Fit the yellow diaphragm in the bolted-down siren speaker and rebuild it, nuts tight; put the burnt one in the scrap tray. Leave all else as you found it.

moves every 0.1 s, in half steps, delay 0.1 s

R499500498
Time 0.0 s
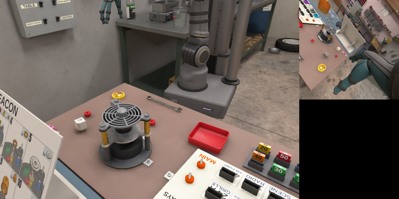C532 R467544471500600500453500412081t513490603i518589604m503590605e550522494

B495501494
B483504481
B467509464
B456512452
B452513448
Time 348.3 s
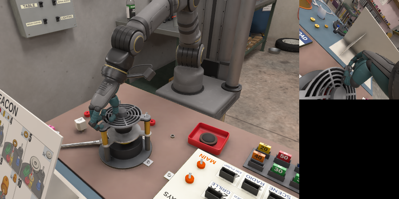C532 R473587360500600499436499423010t515524590i515557592m505536562e530523446

R482498469
R520500461
R543500474
R539502504
R516502532
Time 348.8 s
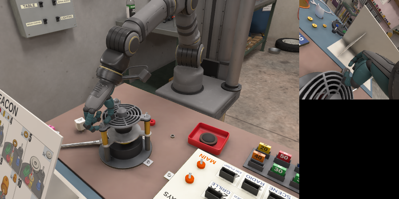C532 R472587356500600500436500423009t514524590i515554591m505536562e528525443

R478500540
R455498527
R456500500
R482498469
R520500461
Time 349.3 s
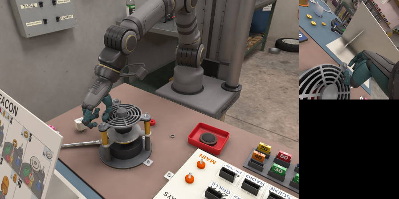C532 R469587360500600500436500423009t515524590i515555591m505536562e528524445

R541500473
R530502493
R503502512
R485500520
hold
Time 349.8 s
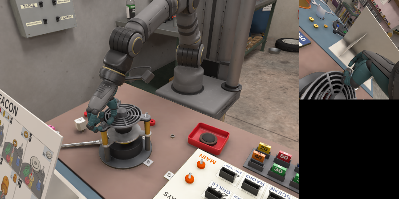C532 R472587357500600500436500423009t515524590i515554591m505536562e529524443

hold
hold
hold
R513498490
R525498482
R521500502
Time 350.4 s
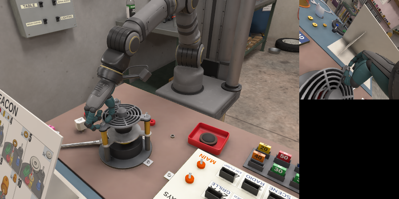C532 R471587358500600500436500423009t515524590i515554591m505536562e529524444

R504500529
R475500537
R454500525
R453502499
R480500470e489520465
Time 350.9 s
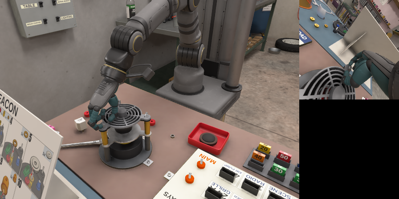C532 R472587360499600500436500423010t515524590i515557592m505536562e529523446

R518500461e507512471
R542500477
R540500506
R518500531
R478500540
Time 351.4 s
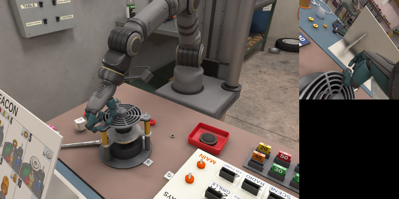C532 R473587357500600500436500423009t514524590i515554591m505536562e530524443

R456500524
R455502498
R482500469
R520500461
R542500477
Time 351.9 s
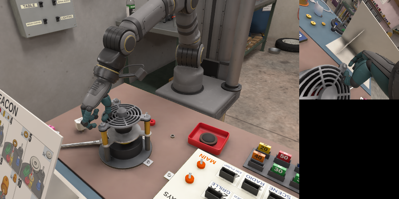C532 R469587359500600500436500423009t515524590i515554591m505536562e528524443

R540500506
R515500533
R478498540
R457498526
R456502500
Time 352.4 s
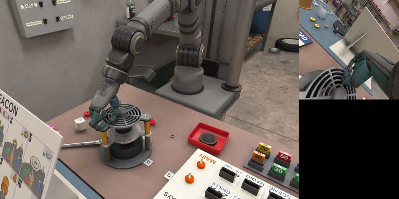C532 R474587359500600499436499423010t515524590i515557592m505536562e531523445

R482500469
R518502461
R541500475
R539500504
R516500532
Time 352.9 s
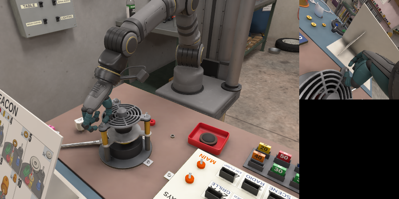C532 R471587357500600500436500423010t513523591i515554591m505536562e529525442

R478500540
R457498526
R456502500
R482500469
R520500461
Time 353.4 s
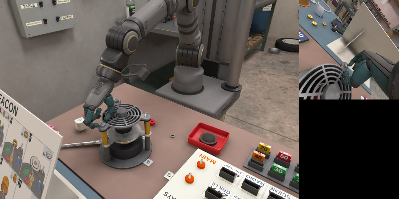C532 R469587361500600500436500423009t515524590i515555592m505536562e529524445

R541500475
R540500506
R516502532
R478500540
R457498526
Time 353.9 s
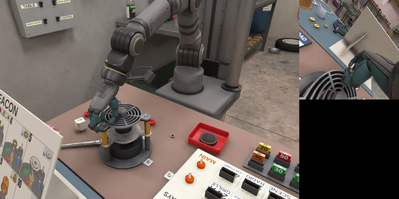C532 R474587358500600500436500423009t515524590i515554591m505536562e531523444

R456500500
R482500469
R518500461
R541500475
R538500507
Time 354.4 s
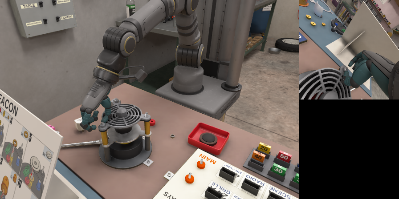C532 R469587358500600500436500423010t513523591i515554591m505536562e528525442

R515502535
R478500540
R457498526
R453500499
R473500475
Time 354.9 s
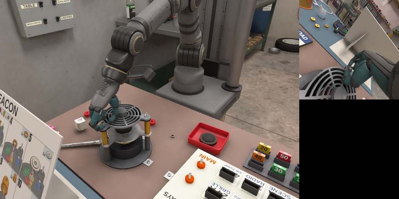C532 R472587359499600500437499423010t515524590i515557592m505536562e530523445

R518500461
R541500473
R531500495
R505500511
R487500519
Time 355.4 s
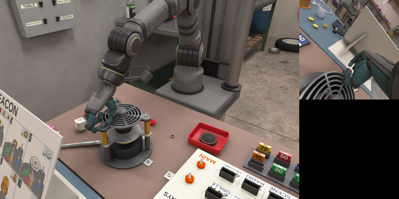C532 R473587356500600500436500423009t514524590i515554591m505536562e530525442

hold
hold
R497498503
hold
hold
hold
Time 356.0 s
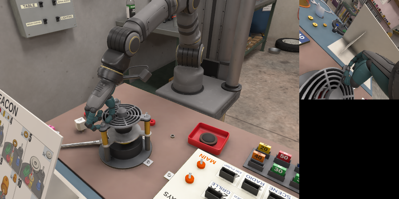C532 R471587359500600500436500423009t515524590i515554591m505536562e530524444

hold
R498480501t499497500i499504500
R501460502500498500500
R515444509500488500500
R532444519502478499500i500501500
R552458529500466500500
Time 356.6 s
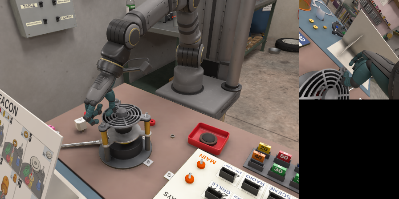C532 R472582359500600500438500421013t514522590i514558591m505536562e530523445

R566476536500456500500
R574494539500450500500
R578502542500448500500
R578506542501448497500
R578508542501448497500
